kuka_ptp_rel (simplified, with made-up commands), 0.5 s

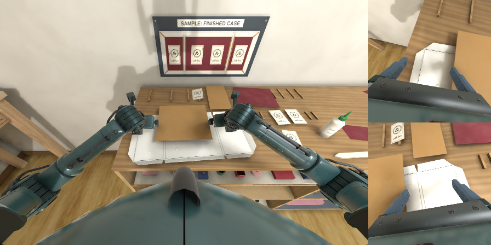R joints 35 35 -49 114 17 -87 48, 514 -173 46, 63 -6 -78, 4 -99 11, 108. L joints 31 32 -45 118 12 -96 50, 494 178 52, 61 14 -78, 7 -99 -12, 108. Torso joints 421. Base. Head 0 48. Camera 108 0 488, 67 0 -74, 0 -100 0

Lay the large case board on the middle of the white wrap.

R: PTP_REL {A1 -7.12, A2 9.15, A3 2.40, A4 10.27, A5 0.65, A6 1.81, A7 2.35}
R: GRIP(110.0)
L: PTP_REL {A1 -2.58, A2 -2.31, A3 -5.66, A4 7.34, A5 -5.69, A6 -6.95, A7 5.68}
L: GRIP(110.0)
SET_torso({t1 -0.9})
